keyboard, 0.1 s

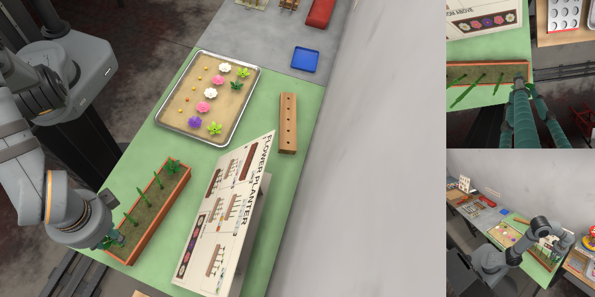R -252 694 132, 0 100 0, 23 0 -97, 44. Base. Camera 871, 3 88 48, 100 -3 0

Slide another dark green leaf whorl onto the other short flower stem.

> f12 x7
